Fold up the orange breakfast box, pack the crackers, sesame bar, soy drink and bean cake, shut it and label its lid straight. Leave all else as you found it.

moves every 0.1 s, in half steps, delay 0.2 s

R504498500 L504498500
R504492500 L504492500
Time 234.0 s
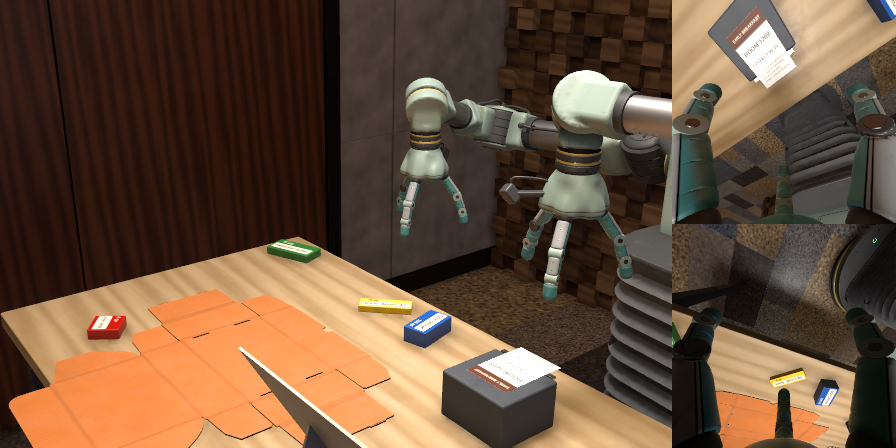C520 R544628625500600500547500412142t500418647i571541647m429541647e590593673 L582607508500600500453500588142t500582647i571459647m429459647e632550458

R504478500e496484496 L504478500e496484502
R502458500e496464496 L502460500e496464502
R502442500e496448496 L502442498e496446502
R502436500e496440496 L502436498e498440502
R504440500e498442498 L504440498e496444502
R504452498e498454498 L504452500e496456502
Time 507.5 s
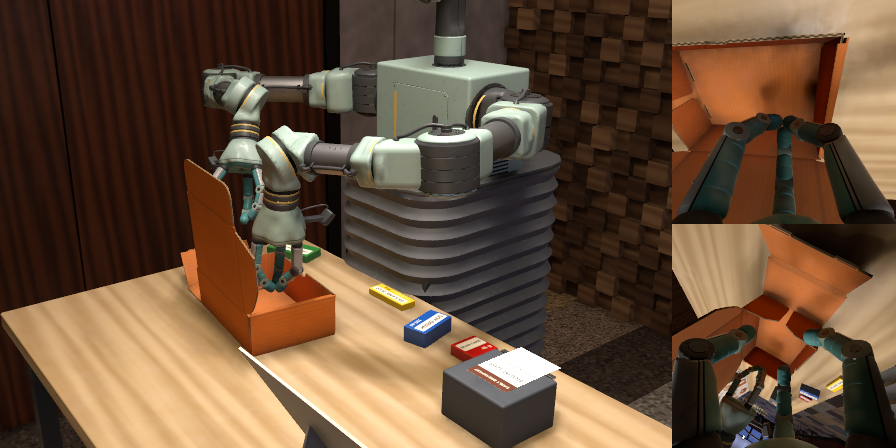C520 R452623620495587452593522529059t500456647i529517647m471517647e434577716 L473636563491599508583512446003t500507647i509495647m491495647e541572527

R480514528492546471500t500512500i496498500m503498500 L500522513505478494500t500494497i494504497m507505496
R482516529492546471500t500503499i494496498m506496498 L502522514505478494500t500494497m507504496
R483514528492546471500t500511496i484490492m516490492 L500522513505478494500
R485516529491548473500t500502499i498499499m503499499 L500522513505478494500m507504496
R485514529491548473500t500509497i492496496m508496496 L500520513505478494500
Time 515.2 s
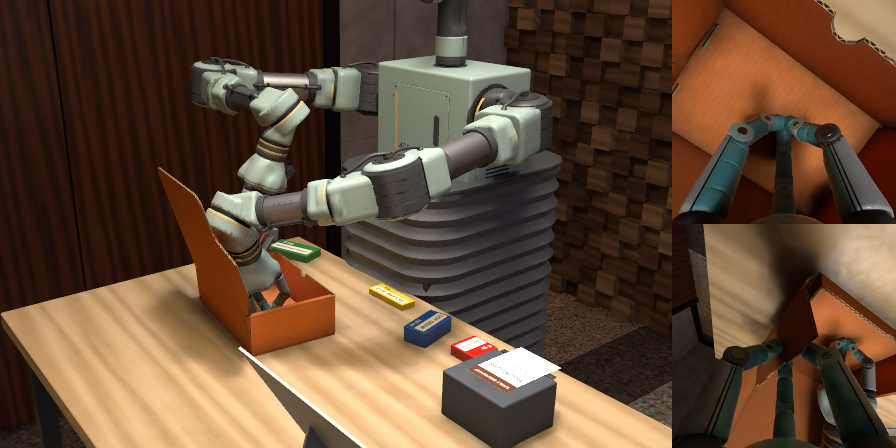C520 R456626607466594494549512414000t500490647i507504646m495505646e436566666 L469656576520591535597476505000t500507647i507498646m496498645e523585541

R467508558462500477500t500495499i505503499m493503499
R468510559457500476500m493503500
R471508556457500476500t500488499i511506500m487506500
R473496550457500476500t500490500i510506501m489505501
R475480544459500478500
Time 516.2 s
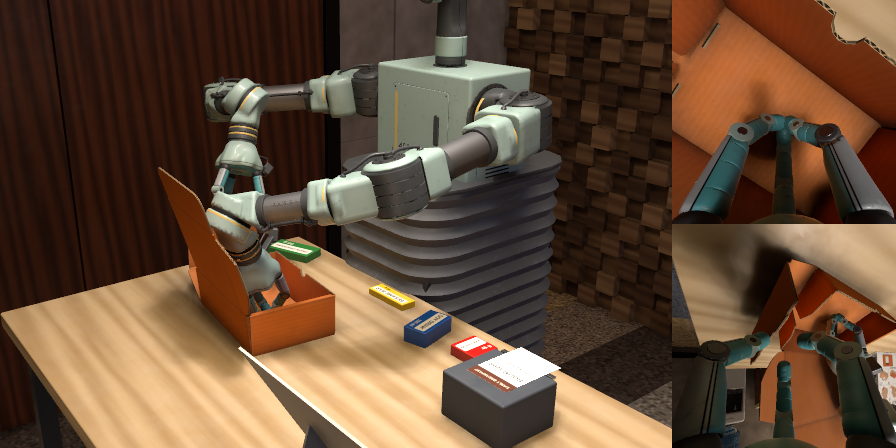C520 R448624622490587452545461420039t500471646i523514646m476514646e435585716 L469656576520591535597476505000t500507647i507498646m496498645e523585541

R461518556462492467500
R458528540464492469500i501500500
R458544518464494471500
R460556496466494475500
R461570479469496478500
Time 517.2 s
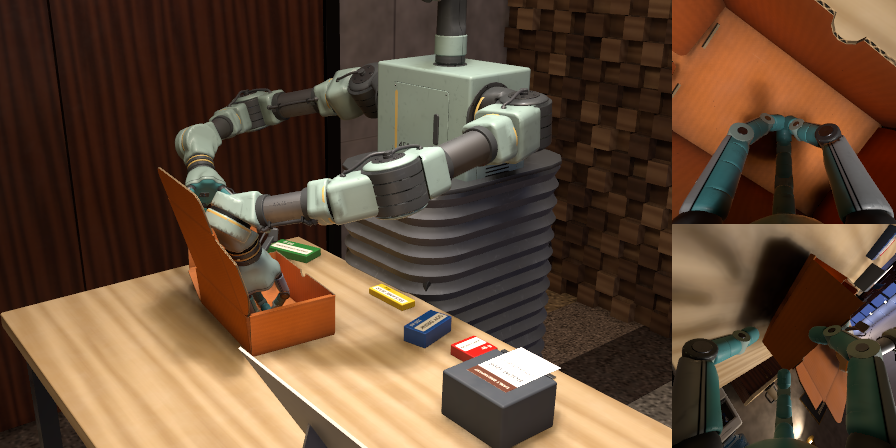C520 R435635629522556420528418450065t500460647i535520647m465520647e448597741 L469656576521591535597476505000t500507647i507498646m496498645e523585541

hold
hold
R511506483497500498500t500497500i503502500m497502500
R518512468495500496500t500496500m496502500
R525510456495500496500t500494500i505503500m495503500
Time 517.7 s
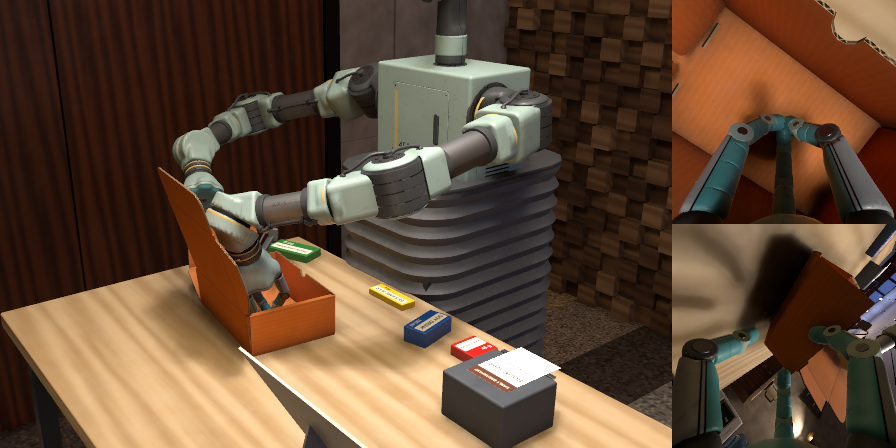C520 R434637628523555419527417451065t500460647i535520647m465520647e448598740 L469656576521591535597476505000t500507647i507498646m496498645e523585541

R527502453t500496500
R529492451i503502500
R530486450
R528484448i502501500
R528484448t500496500i506503500m497502500
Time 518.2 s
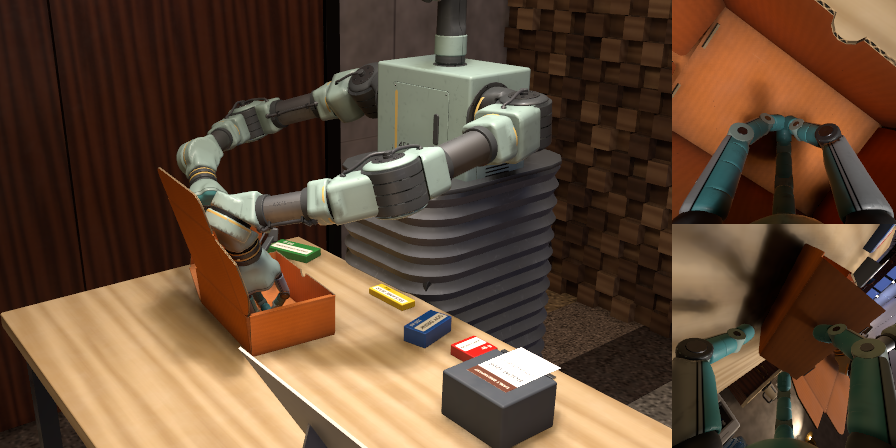C520 R439638620524552418526415453076t500454647i539523646m460523647e446602736 L469656576521591535597476505000t500507647i507498646m496498645e523585541

R526486449t500495500i507503500m496502500
R526486449t500496500i507504500
R524488447
R524488447i503502500
R523490449502500501500
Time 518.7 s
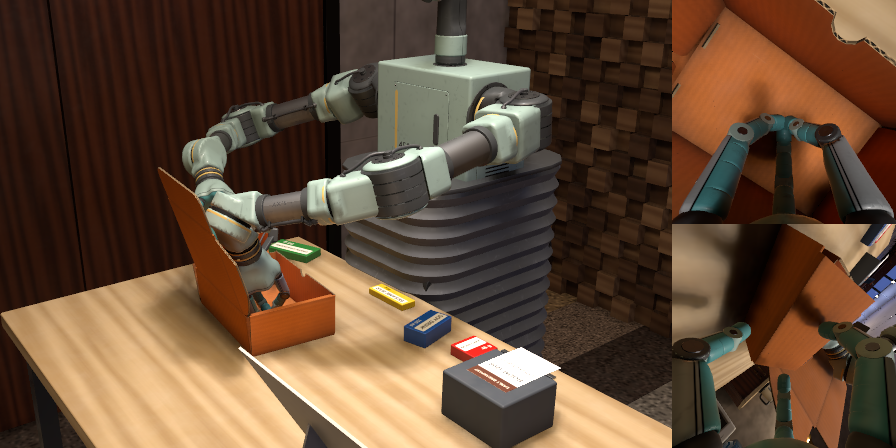C520 R444635610524552418526415453086t500449647i546526646m457525647e443603728 L469656576521591535597476505000t500507647i507498646m496498645e523585541

R522492453505500504500t500501500i498499500m501500500
R521494458514500508500t500504500i495497500m505498500
R520500465523500513500t500507500i491495500m508495499e474474443
R516504470532500518500e470460432
R514510476538500523500t500508499i493496499m507496499
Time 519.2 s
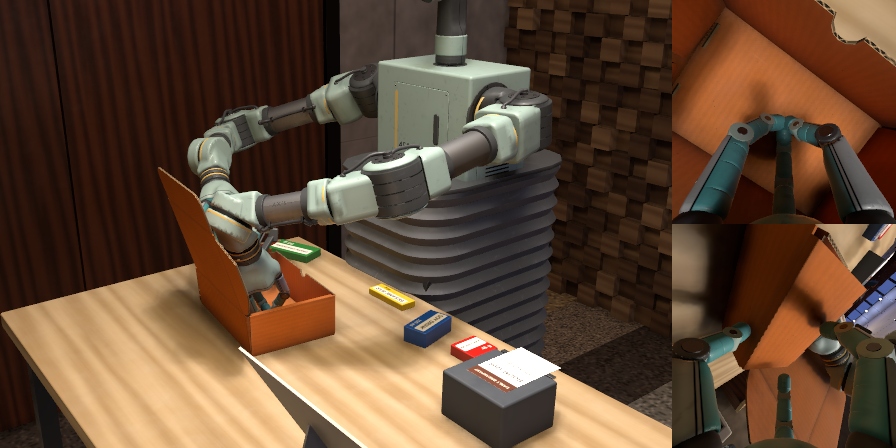C520 R448634602523556420528418450083t500450646i544526646m459524647e440604719 L469656576521591535597476505000t500507647i507498646m496498645e523585541

R511512480544500525500t500508499i494496499m506497499
R509514482546502526500t500508499i494496499m506497499
R507514485543502524500t500508500i494496500m505497500
R506514487538502523500t500506500i497497500m502498500
R506512489529500518500t500503500i500499501m499500501
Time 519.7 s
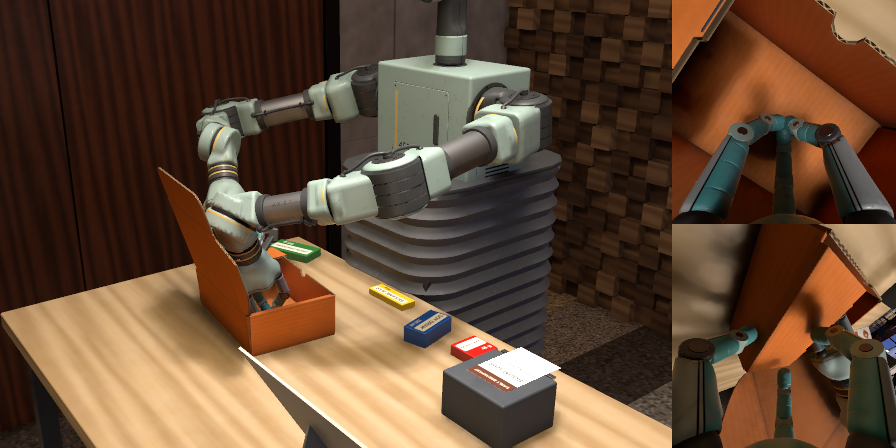C520 R450637598513577438539439431064t500458646i535521645m468518645e435596706 L469656576521591535597476505000t500507647i507498646m496498645e523585541

R505510491523500513500i502500501m497502501
R503510492518500509500t500501500i503501501
R502510494517500508500t500500501m497502500
R502512494515500510500i503501500
R504510495515500510500t500499500i503501500m498501500
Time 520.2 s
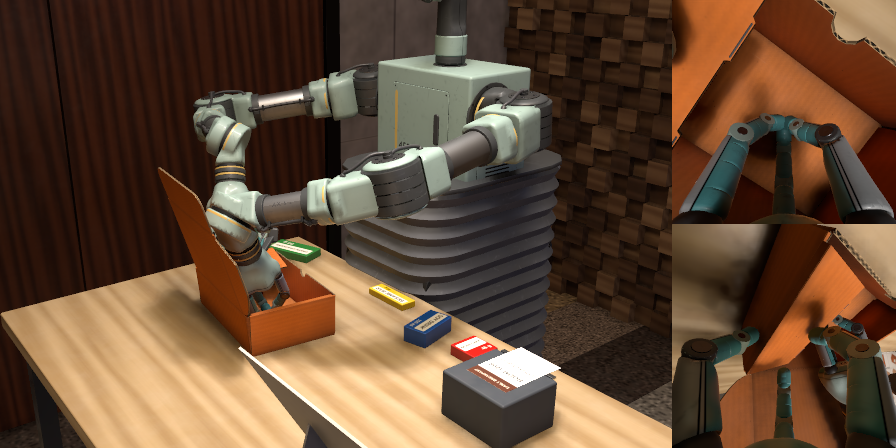C520 R450639597504588453544456421062t500460646i534520646m467519646e432589694 L469656576521591535597476505000t500507647i507498646m496498645e523585541

R504510495514500508500
R502508497513498506500i501500501m498501501
R501510498510498503500
R500508500i498498500m501500500
R499508502506500499500t500504499i495496499m506497499
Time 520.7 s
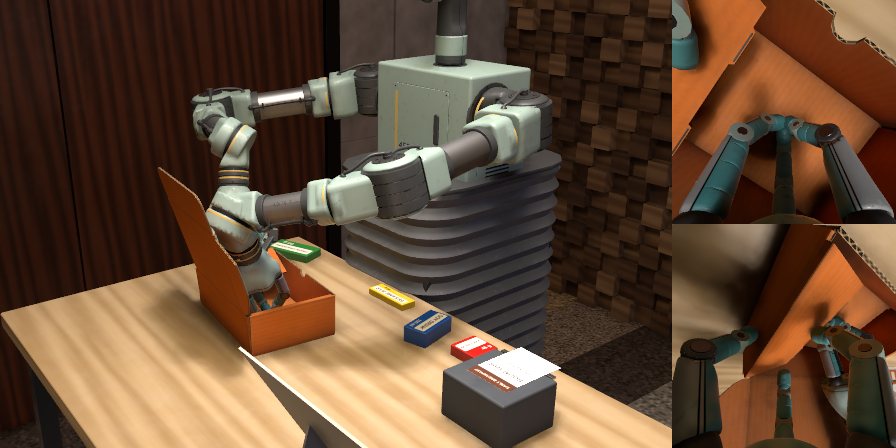C520 R450641597499592461546466418066t500458647i536522646m465520646e432586687 L469656576520591535597476505000t500507647i507498646m496498645e523585541

R498508503506500499500t500509498i489493497m512493497
R496508502t500513497i485490496m516491495
R497506500504498501500t500511498i488492497m511493497
R500504500i494494499
Rt500506500i500498501m499500502
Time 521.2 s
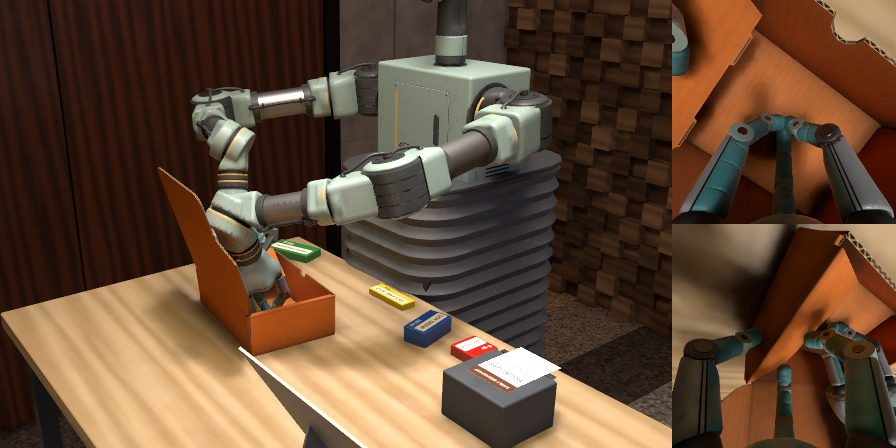C520 R450643598499594465546470417045t500465645i525517644m477513643e432585685 L469656576520591535597476505000t500507647i507498646m496498645e523585541

Rt500503500i503499501m496502502
Rt500502501i504500502m495503503
Rt500501501i505501502m495503502
Rt500500501i506501501m496503501
Ri505501501m497502500
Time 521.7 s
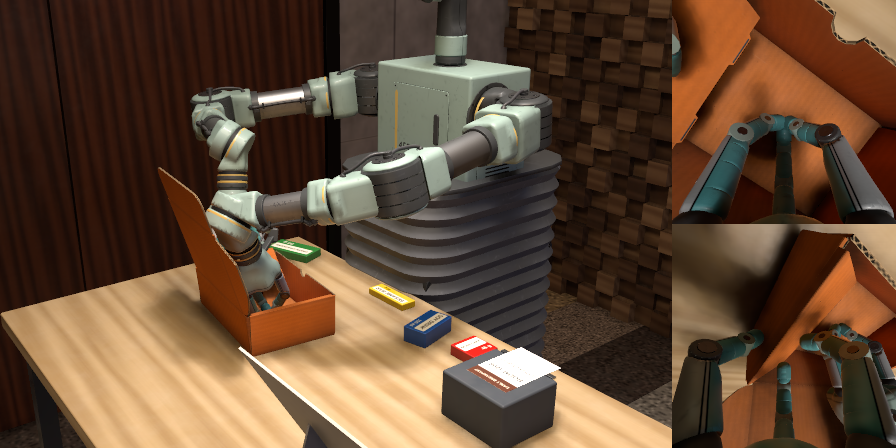C520 R450643598499594466547471417044t500466646i524516645m476514645e432585685 L469656576520591535597476505000t500507647i507498646m496498645e523585541

hold
R501504498501500498500t500500499i504500501m497501501
R498506499504500498500t500501500i502499501m498501501
R497508500t500502500
R499510502506500499500i500498501m502499500
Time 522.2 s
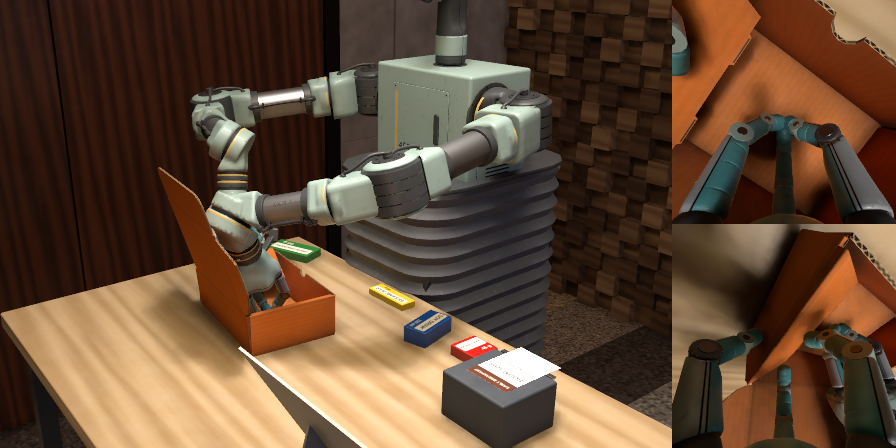C520 R450643598499594467547471417051t500464646i528518646m472516646e432585685 L469656576520591535597476505000t500507647i507498646m496498645e523585541

R499510502t500505499i495495499m507496498
R499508502504498501500t500508497i490493496m511494496
R497508500504498501500t500511496i486490494m514492494
R497506500506498499500t500509497i489492496m509495496
R497506500t500509498m506497499
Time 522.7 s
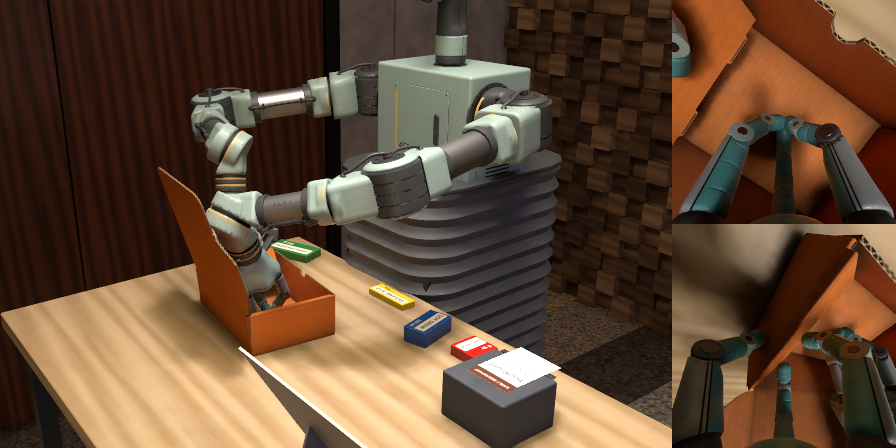C520 R449645598500595470547473416040t500469646i523516645m479512644e432585684 L469656576520591535597476505000t500507647i507498646m496498645e523585541

R497506500506500499500t500510498m504497500
R497508500i498497500
R498508499506498499500t500510497i496496499m504495498
R498510499t500510498i495496499m505494498
R498510499506498499500
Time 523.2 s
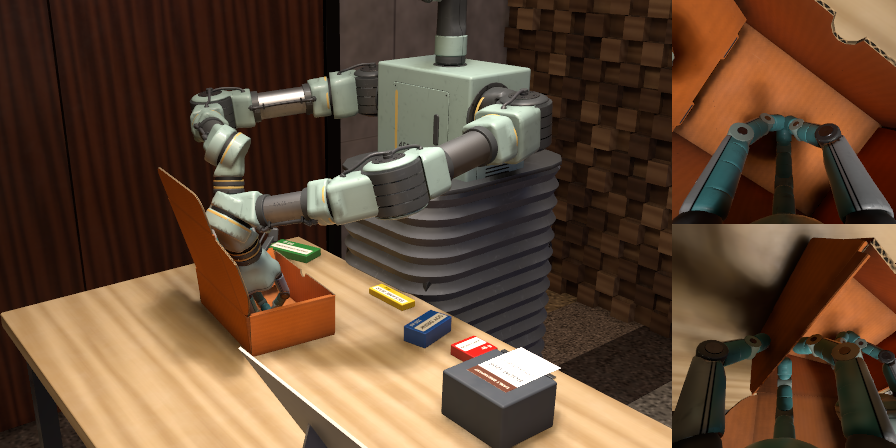C520 R448646599500596473547476415024t500475644i515510642m486509643e432585683 L469656576520591535597476505000t500507647i507498646m496498645e523585541

R498512499t500508498i497497499
R498514499506500499500m504493497
R497514500t500508498i497496499
R497516500506500499500t500507498m504492497
R497516500507500498500
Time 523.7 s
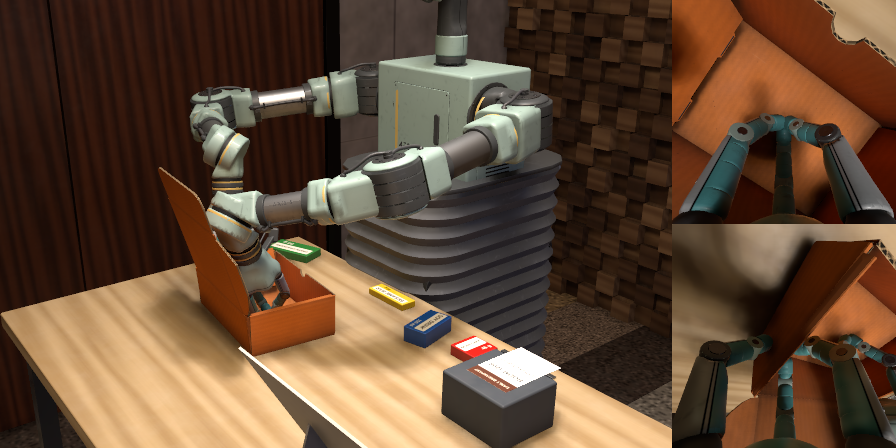C520 R448646600500597476548479415020t500477644i513510643m488509643e433584682 L469656576520591535597477505000t500506647i507498646m496498645e523585541

R496518502
R496518502507500498500m502491497
R496520505
R496520505507498498500
R496520505
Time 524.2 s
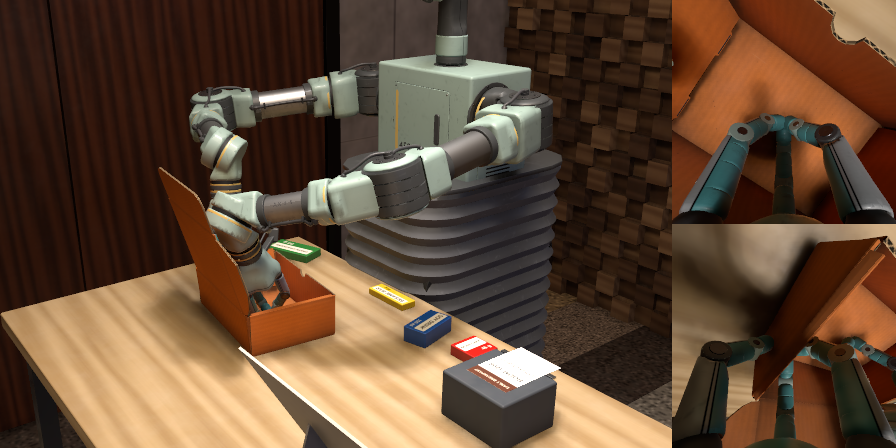C520 R448647600501598479548481414017t500479644i512509643m490509642e433584680 L469656576520591535597477505000t500506647i507498646m496497645e523585541

R496520505507500498500
R495518506507500498500i499498499m500491499
R495518506
R495518506508500499500
R495520506
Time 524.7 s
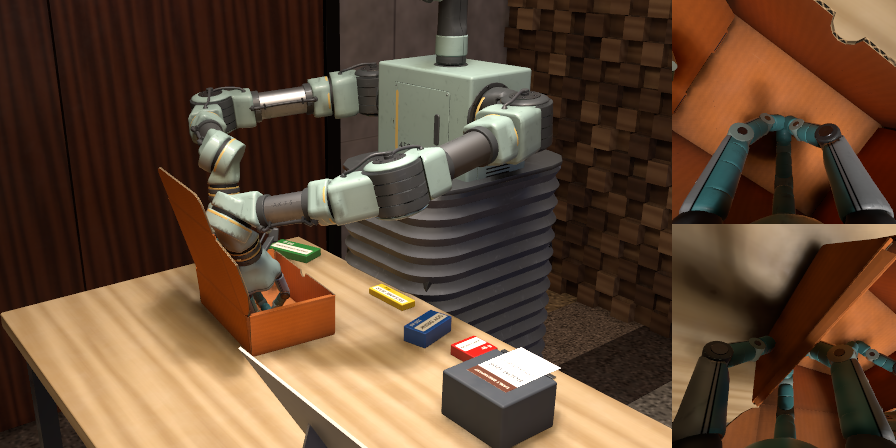C520 R447649600502598482549483414015t500481643i510509642m490508641e433584679 L469656576520591535597477505000t500506647i507498646m496497645e523585541

R495520509510502503500i500498500m499490499
R495520509512502504500t500504499
R497520508513502506500m499489499
R497518508513502506500
R497518508512500504500t500502499m499489498
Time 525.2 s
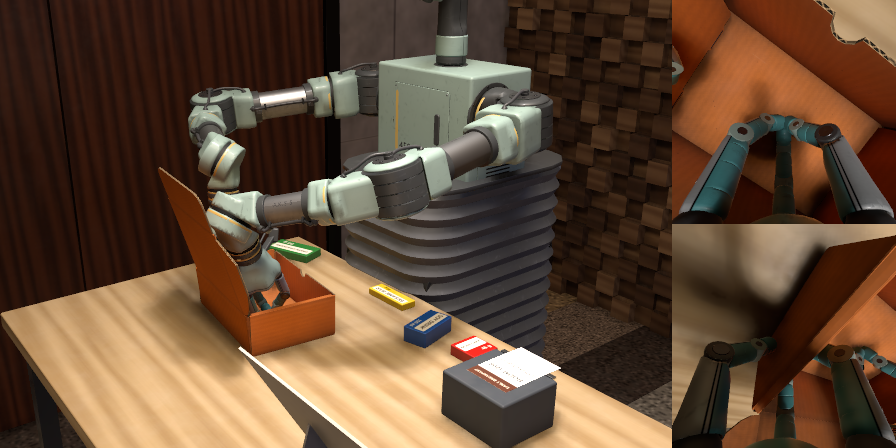C520 R447651600501599487549488414013t500482643i510509642m491508641e433584677 L469656576520591535597477505000t500506647i507498646m496497645e523585541

Ri501499500
hold
R497510508503502500500i500499500
hold
hold
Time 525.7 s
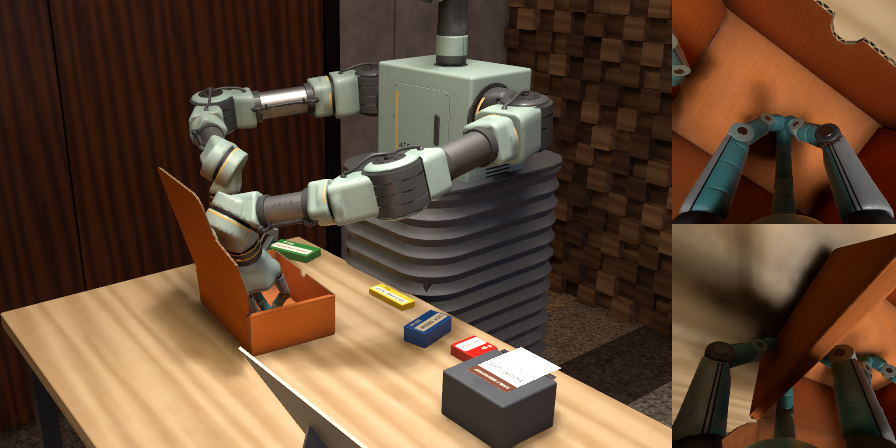C520 R447652601498600492550494413012t500483642i510509642m491507641e434583673 L469656576520591536597477505000t500506647i507498646m496497645e523585541

R498504506t500501500
R498502506t500505498i494496496m504487496
R498500506t500506497i492495495m505486494
R498500506t500510497i489494495m509484493
Ri493495497
Rt500510496m509484492
R499500504t500512495i494495497m510484491
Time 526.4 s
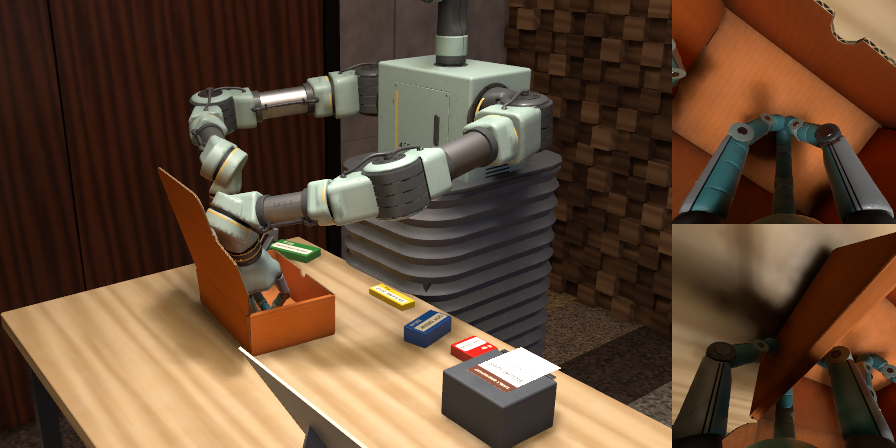C520 R446652601498600492549494413006t500485643i505507640m492506641e434583673 L469656576520591536597477505000t500506647i507498646m496497645e523585541

Rm511483490
hold
hold
hold
R500502503 L510524503491500511500
R502502501 L513522506484500523500
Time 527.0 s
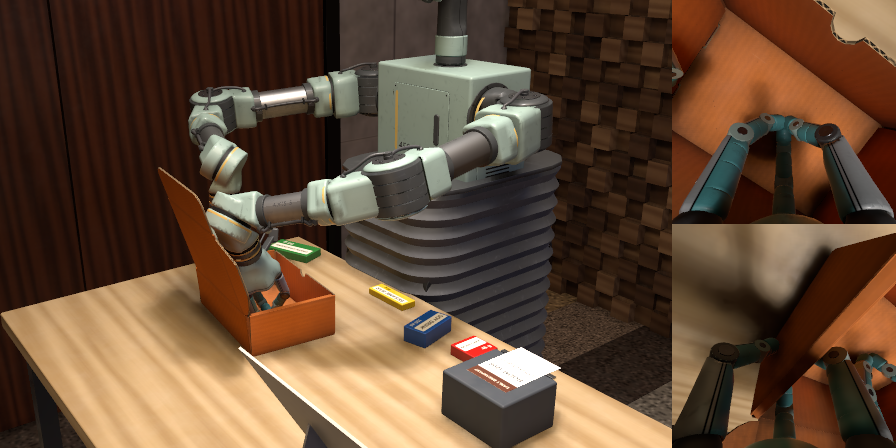C520 R446652601498600493549494413005t500485644i505506641m492505642e434582673 L469656576520591535597477505000t500506647i507498646m496497645e523585541

Rt499512494i495496497m511483489 L515520507479500532500
L514518508477502535500m520512486
R502502501 L512510507482502532500
L511500509484502526500
L511484506492500517500
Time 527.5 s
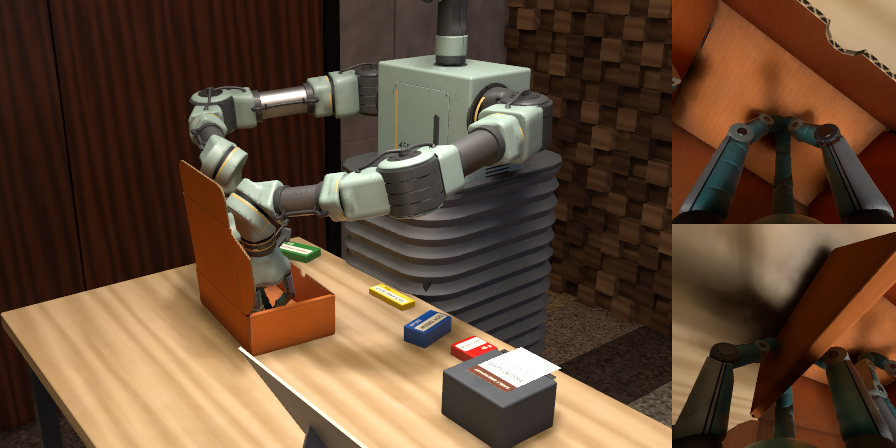C520 R446652601498600493549495413005t500485644i505506641m492505642e434582673 L469656577505597525600493506000t500505646i507497647m496496646e529583536

Rt499513493i495497497m511483488 L512464507i479512485
Ri491492493m512485489 L513442506
L516422505
Rt499513493i494495496m511484489 L520412503
L523406503
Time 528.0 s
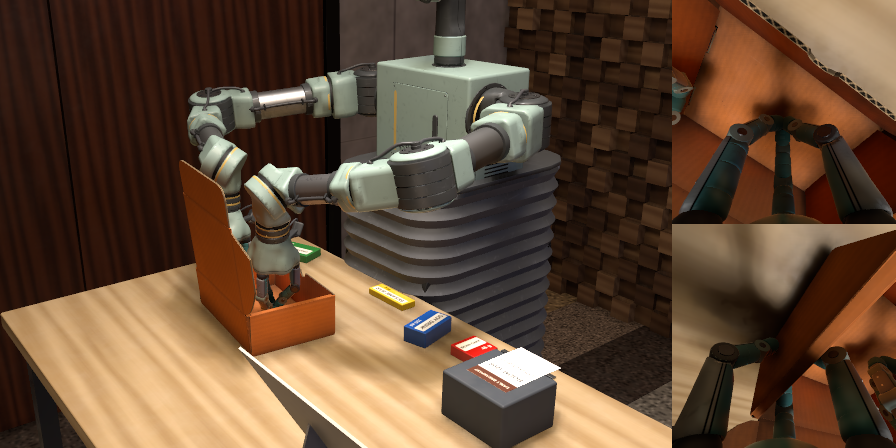C520 R446652600498600493549495413005t500485644i505506641m493505642e434582673 L471651577496598521600503506000t500505647i507496647m496496647e533579532

L526404503
L524408502
L519432502t500485492i482510488m517512488
L512460502t500492496i491506494m509507494
Lt500497498i496503498m504503498
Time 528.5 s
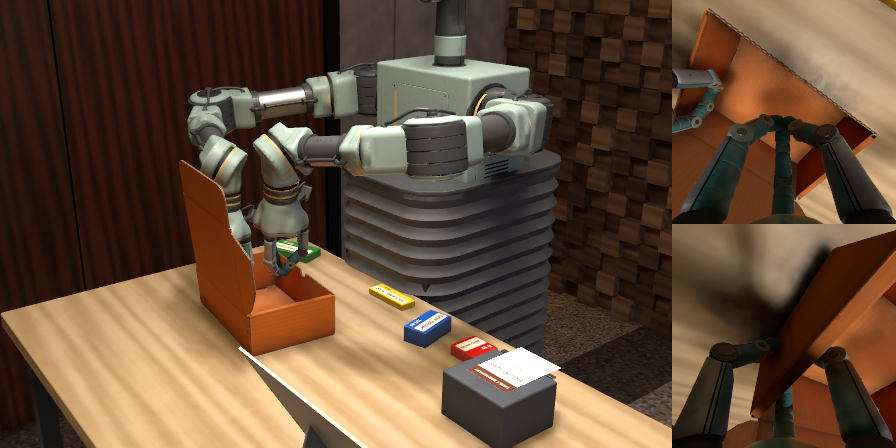C520 R446652600498600493549495413005t500485644i505505641m493505642e434582673 L475635578496598521600503506000t500505647i507496647m496496647e537566530

Li496503497
Li496503497
Lm504503497
hold
Rt499513494i493496495m510484490
hold
L500498503
Rt499514493i491492493m511486490 Lt500496498m504502498
hold
Rt499513493i495495496m511485489
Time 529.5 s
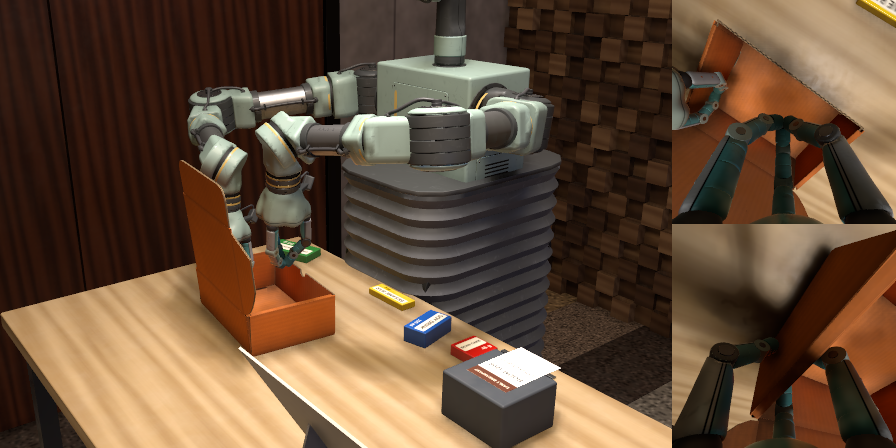C520 R446652600498600493549495413005t500485644i505506641m492504642e434582673 L476630578496598521600503506000t500507647i508496647m494495647e538563530

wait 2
Lt500497498i496503498m503502499
Lt500486495i499500502m499500502
Lt500477493i502496505m490495507
Lt500468486i510491508m492496507
Rt499513494i494495495m511485490 Lt500470484i505495505m493498505
Lt500482489m497500502
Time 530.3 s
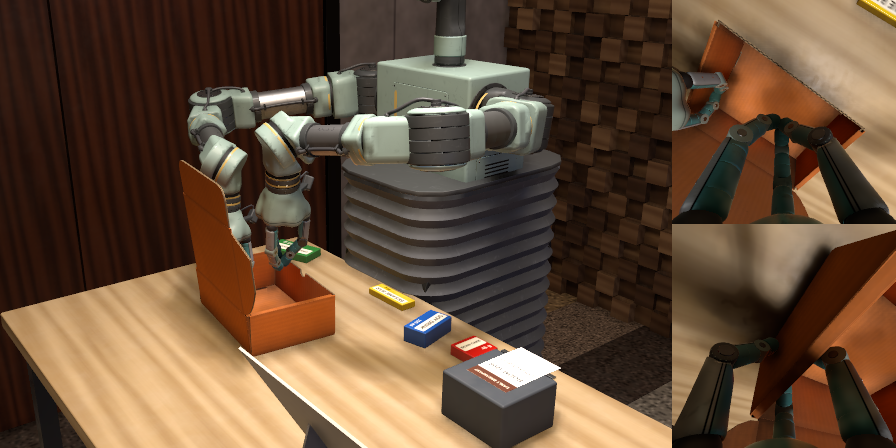C520 R446652600498600493549495413005t500485644i505505641m493504642e434582673 L476630578496598521600503506000t500501647i509492650m492492650e538563530

Lt500492495i498500501
Lt500498500i498501500m500502500
Lt500504503i496504493m504503493
Lt500519512i497505476m505503476
Ri493495495m510485490 Lt500526514i503502460m499499460
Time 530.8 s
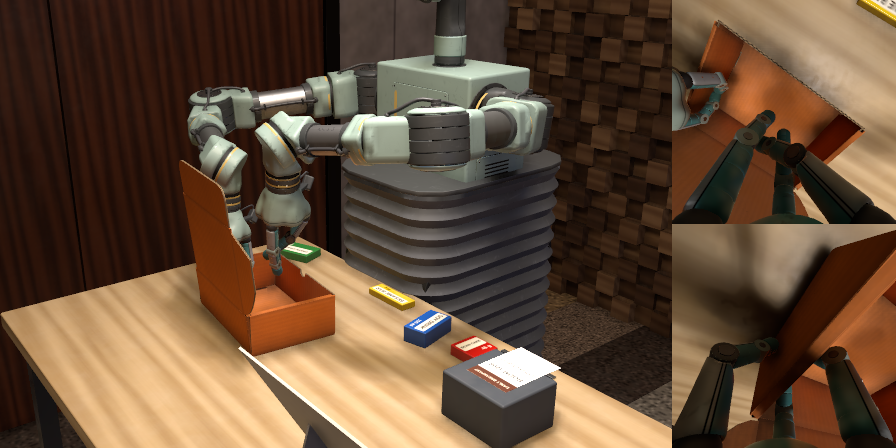C520 R446652600498600493549495413005t500485644i505505641m493504642e434582673 L476630578496598521600503506028t500471632i514488655m484491655e538563530

Ri494495495m509485490 Lt500524511i508499464m494496464
Rt500512494i493495495m510485490 Lt500519509i505496476m495495477
Ri494495495m509485490 Li502497488m499498488
Ri493496495m510485490 Lt500503501i502498495m498499495
Ri494496495m509485490 Li501499497
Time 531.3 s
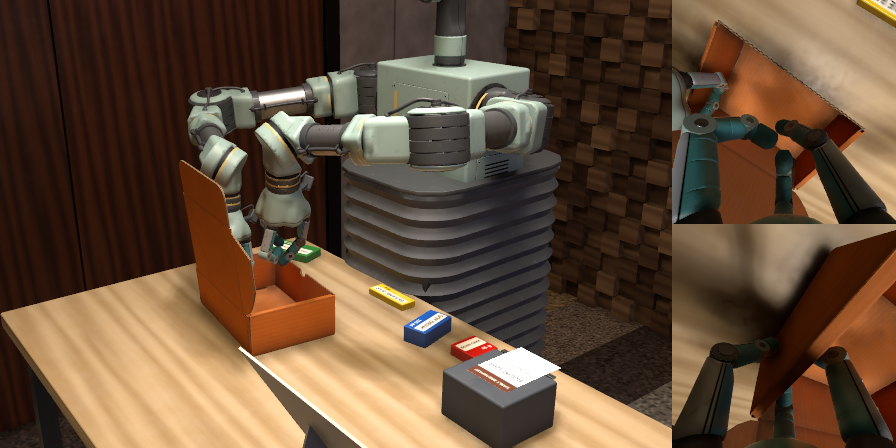C520 R446652600498600493549495413005t500485644i505505641m492504642e434582673 L476630578496598521600503506009t500498646i515492612m485491613e538563530

Ri493496495 L505496504498514506500
Rt500514493i492492494m511487490 L510490513495536516500
L515486520493558525500
Rt499513493i495495496m511485490 L517484527489572530500
L515484530488578531500
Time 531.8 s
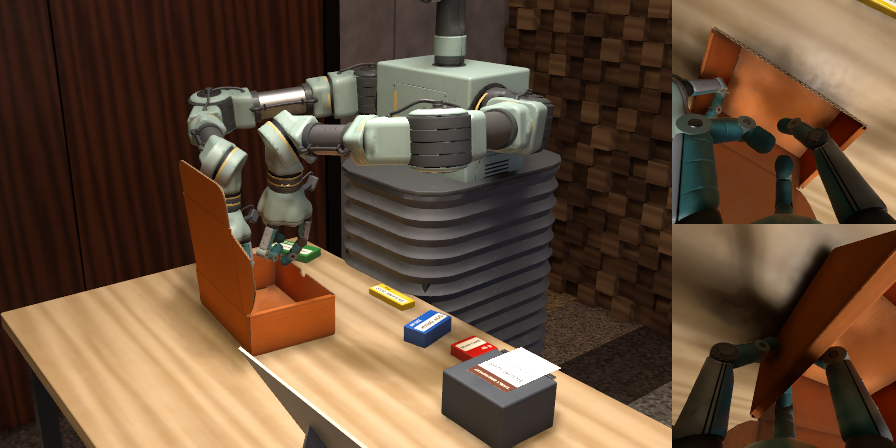C520 R446652600498600493549495413004t500485644i505505641m493504642e434582673 L476630579494598520600507496010t500500646i516491609m484490609e538563529

Rt499513494i494495496 L513486531485578532500
L511486534482580532500
L510488536479580529500
L507490539476580530500e489528504
L504492539475578528500
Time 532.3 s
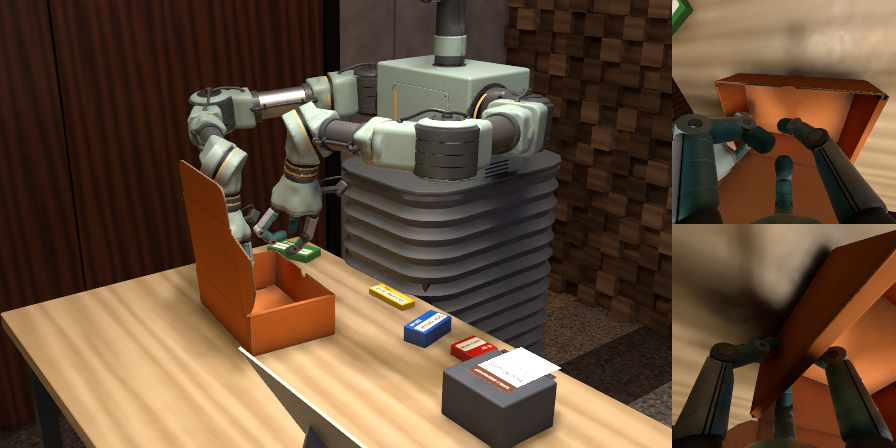C520 R446652600498600493549495413005t500485644i505505641m493504642e434582673 L479627584483597517581524446010t500500646i516491609m483490609e541567527

L502494540473578527500
Rt499512494i493495495 L499496540472578526500
L498498542470578525500
L494500543468578523500
L492502542465576521500
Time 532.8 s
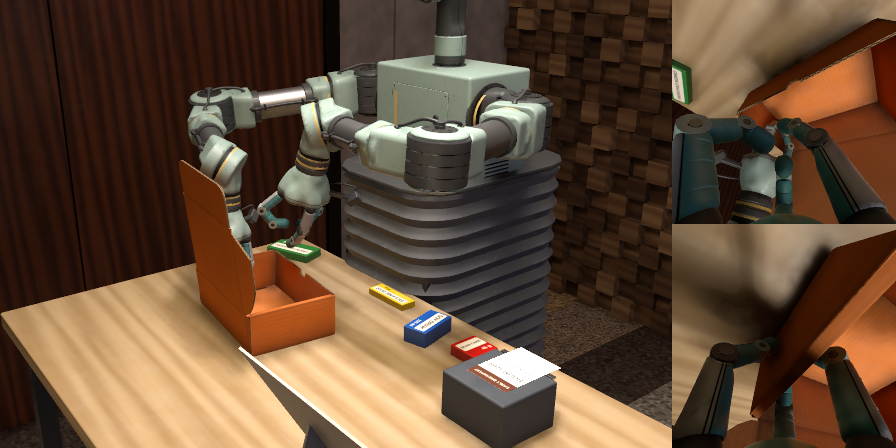C520 R446652600498600493549495413005t500485644i505505641m493504642e434582673 L479626591474596512542523412010t500500646i516491609m483490609e538571529

L489502543464576520500
Rt499514493i491492493m512487490 L488504541462576519500
Rt499513494i494494496m511486491 L486506540461576517500e461522530
L484506539461576517500e462524531
Rt499513494e501498496 L484508536460576514500e465526531
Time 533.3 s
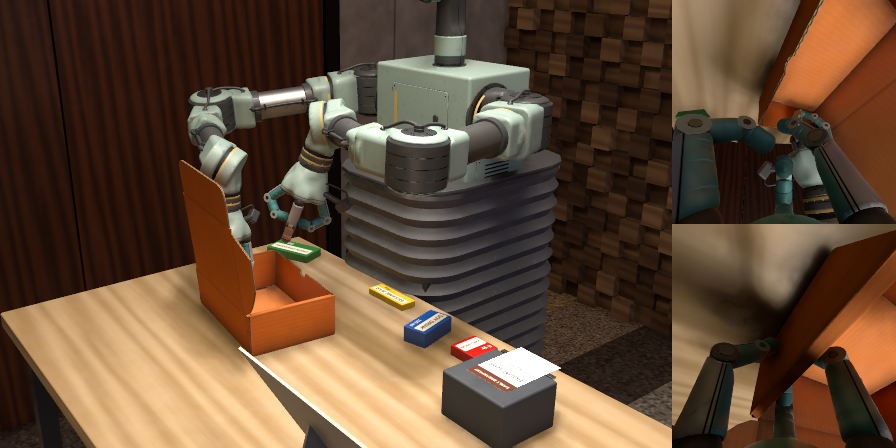C520 R446652600498600493549495413004t500485644i505505641m493504642e434582673 L477627598465593507490503401010t500500646i516491609m483490609e531573534

Rt499513494i494495495m511486490 L483508535459576513500e468522528
Rt499512494 L479510532459576513500e470522528
Rt499513494 L479512529457576512500e471524530
Rt499513494 L479512527457576512500e475526528
Rt499512494i493495495 L477510523458576510500e480530525
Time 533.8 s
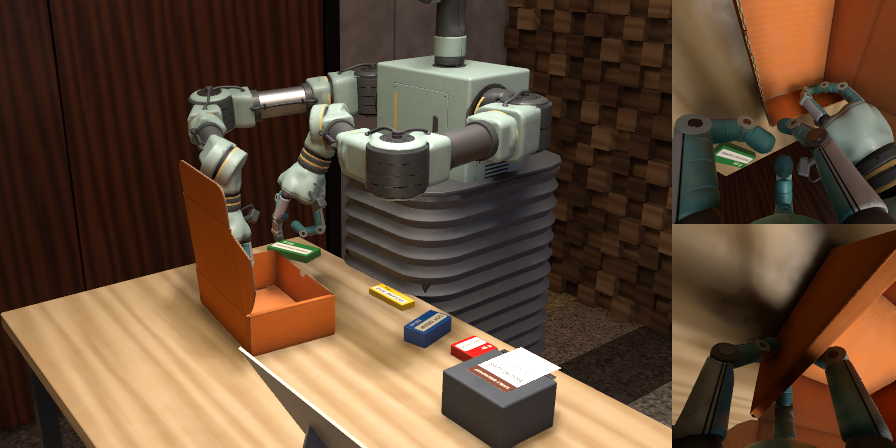C520 R446652600498600493549495413005t500485644i505505641m493504642e434582673 L472629606457590501440472425010t500500646i516491609m483490609e524576540

Rt499512494 L477512520458576510500e486532517
Rt499512494 L476512517458576510500e489534517
Rt499512494 L476514514458576510500e494536511
Rt499513493i494494495 L480510509465564508500e498530506
Rt499513493 L488506506477542507500
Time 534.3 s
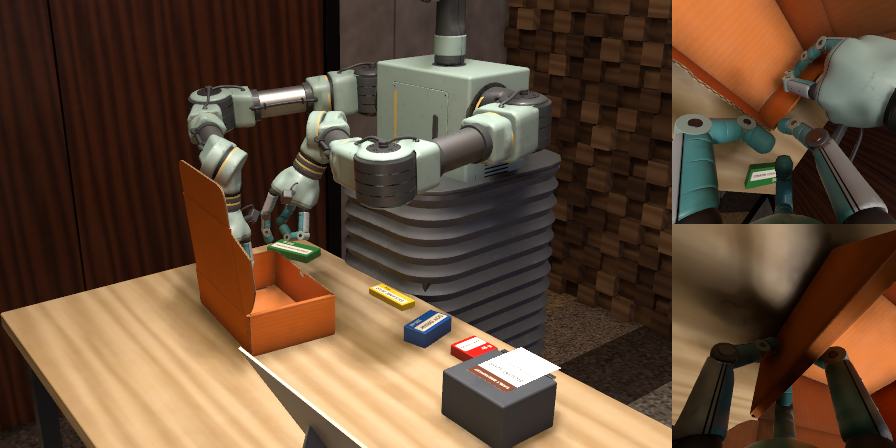C520 R446652600498600493549495413005t500485644i505505641m493504642e434581673 L468632609452588500417454469010t500500646i516491609m483490609e520581544

Rt499512493
Rt499512494
hold
hold
hold
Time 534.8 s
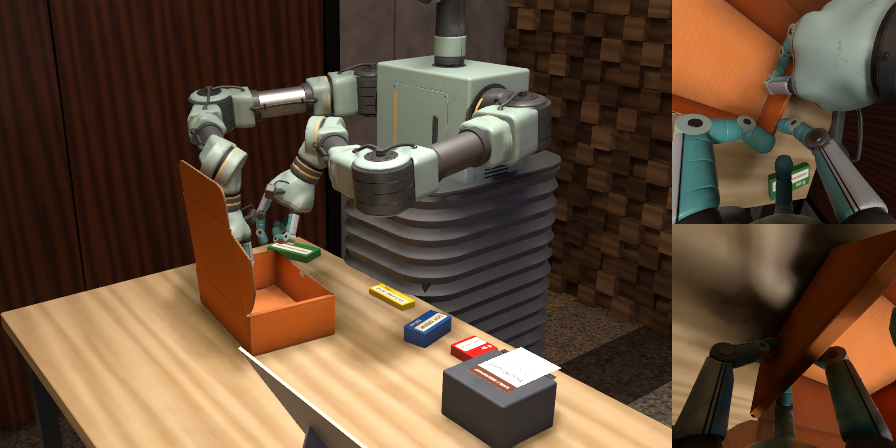C520 R446652600498600493549495413004t500485644i505505641m493504642e434582673 L465633611448586500414448501010t500500646i516491609m483490609e519585545

L503506500
L503514500
L503520500
L503522500
Rt499512494i493495494 L503520500
L503518500
Rt499512494 L503516500
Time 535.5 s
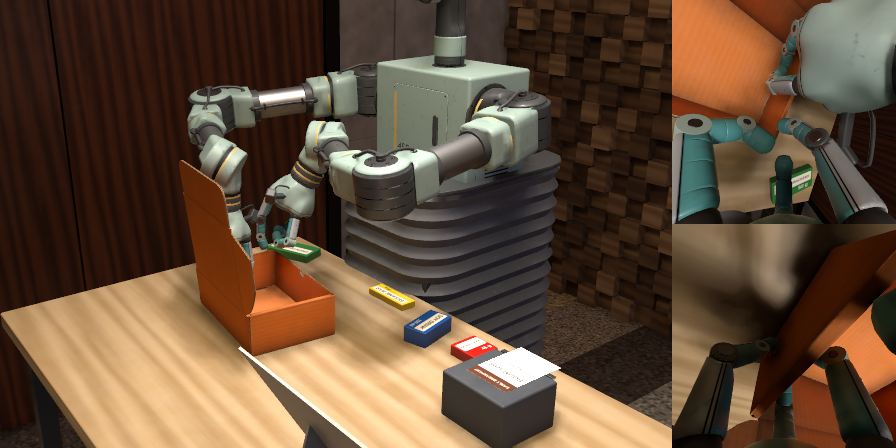C520 R446652600498600493549495413004t500485644i505505641m493504642e434582673 L465636611448586500415448501010t500500646i516491609m483490609e520587545

Rt499512495i493495495 L503522500
Rt499512495 L503526500500502497500
Rt499512494 L502532501
Rt499514493i491493494m513488489 L502536501t500500501
Rt499513493i494494495m511487490 L500538500
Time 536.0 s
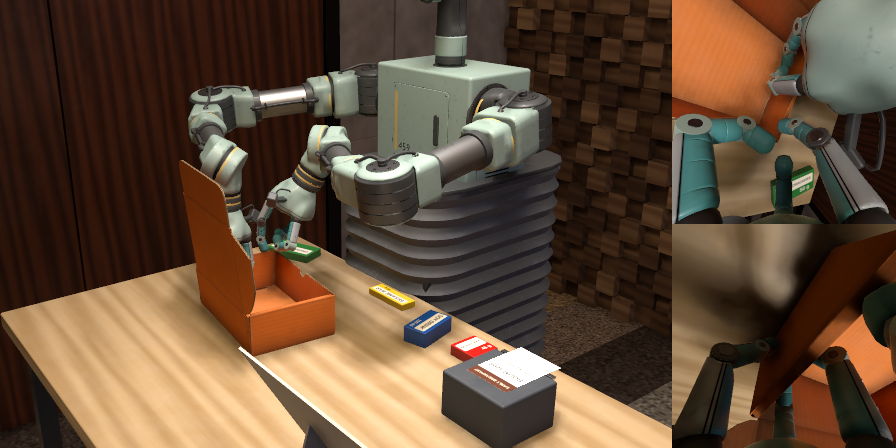C520 R446652600498600493549495413005t500485644i505505641m493504642e434582673 L465637611447585501415447501009t500500646i516491609m483490609e520589545

Rt499512494
Rt499511495 L501536498
Rt499511495
Rt499511494m512486489
Rt499511494 Lt500499502
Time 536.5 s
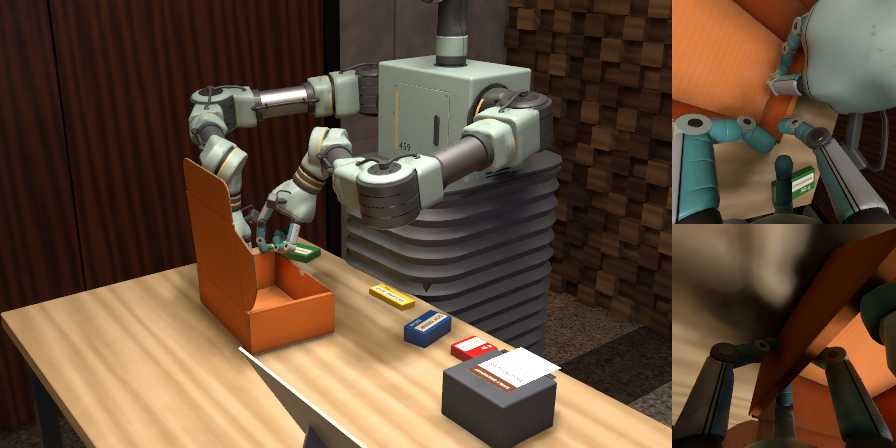C520 R446652601498600493549495413005t500485644i505506641m492505643e434582673 L465638611446584501416446502010t500500646i516491609m483490609e521590545

Rt499511495
Rt499511495i493494494
Rt499511495 Lt500500502
Rt499510496
Rt499510496i494495495m511486490
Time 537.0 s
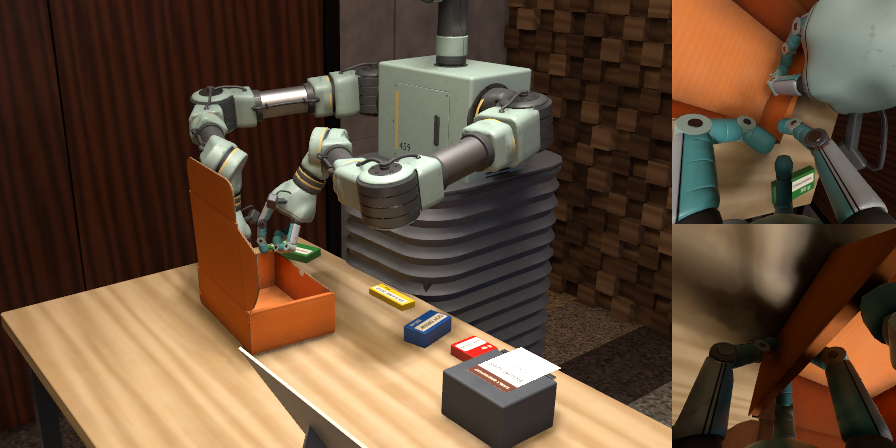C520 R446652601498600493549495413005t500485643i505506641m492505643e434582673 L465638611446584501416446502010t500499647i516491609m483490609e521590545

Lt500501501
Rt499510496m510487491
Rt499509496i495496496 L501534498
L501530498
Rt499509496m509488491 L501524498
L500518500
L500512500
Rt499508497m509488492 L500506500
